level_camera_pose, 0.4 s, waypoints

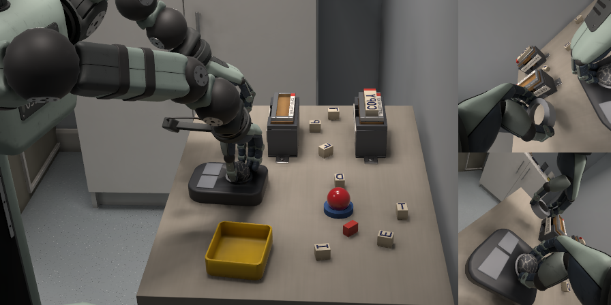R -20 673 1115, 0 100 0, 39 0 92, 33, tips 13 16 104, 17 62 105, 4 61 105, -10 55 102. L -36 632 1244, 0 100 0, -96 0 -29, 50, tips 12 -6 104, 18 -69 105, 3 -70 105, -11 -64 102. Base. Camera 716, -3 50 87, 100 6 0
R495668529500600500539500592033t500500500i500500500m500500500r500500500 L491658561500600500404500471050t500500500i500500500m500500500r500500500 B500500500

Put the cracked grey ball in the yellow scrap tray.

R495658522500600500539500592018t500510498i500492499m500495499 L491658561500600501404500471035t501482498i499510499m500507499r500502500
